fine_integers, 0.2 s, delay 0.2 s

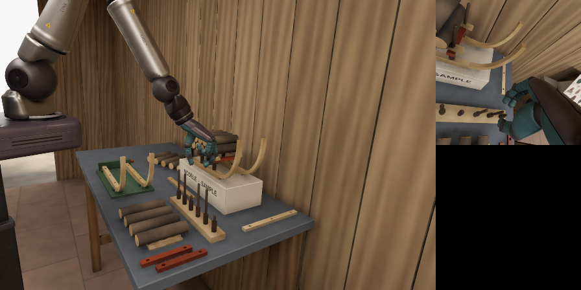R 378 -319 215, -6 5 -100, 75 -66 -8, 28, tips 15 25 124, 24 69 126, 7 69 125, -10 40 66, -21 39 59. Base. Camera -191 -846 465, 76 61 -24, 63 -77 4
37752,-31851,21520,-27963,-12714,493,2849,1513,2510,12405,2373,6859,12551,662,6858,12546,-1000,4029,6638,-2104,3873,5944,0,0,0

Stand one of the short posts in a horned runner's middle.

36451,-39301,15827,-28411,-11556,479,2866,1529,2518,12406,2370,6865,12549,665,6850,12547,-1008,4025,6557,-2068,3877,5961,0,-2,0
